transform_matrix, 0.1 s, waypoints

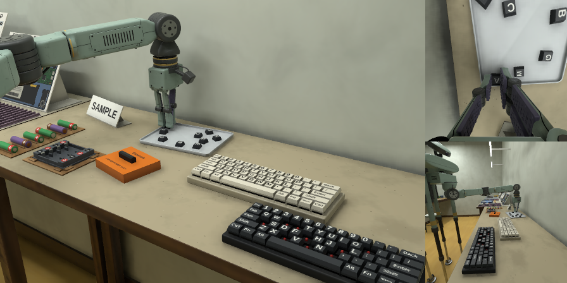R 820 251 28, 0 0 -100, -95 -32 0, 14. Base. Camera 190 -694 436, 59 71 -39, 77 -64 -1
matrix: 0.322 -0.947 0.000 0.820 -0.947 -0.322 -0.001 0.251 0.001 0.000 -1.000 0.028; gripper: 0.014
base: 0.000 0.000 0.000

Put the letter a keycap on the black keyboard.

matrix: 0.324 -0.946 0.003 0.820 -0.946 -0.324 0.002 0.251 -0.001 -0.004 -1.000 0.054; gripper: 0.008
